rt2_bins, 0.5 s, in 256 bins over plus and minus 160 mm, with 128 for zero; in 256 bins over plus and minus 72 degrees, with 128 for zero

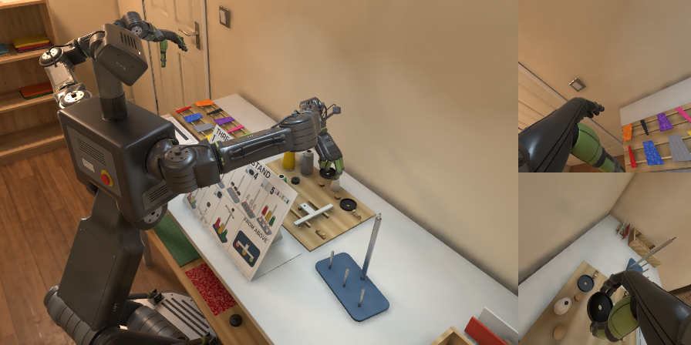R 560 -354 121, 0 0 -100, -29 -96 0, 53, tips 15 11 125, 24 79 125, 6 80 125, -11 43 56, -22 42 51. L 543 373 330, 26 0 -96, -96 1 -26, 96, tips 15 12 123, 21 -106 124, 4 -106 125, -13 -107 122, -28 -104 102. Base. Camera -505 -886 1008, 62 49 -61, 63 -78 2

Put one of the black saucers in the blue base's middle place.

0 128 127 128 128 128 128 154 128 128 128 128 128 128 128 128 128 128 128 128 128 128 128 128 127 128 128 128 128 0 128 128 128 128 128 128 128 128 128 128 128 128 128 128 128 116 70 124
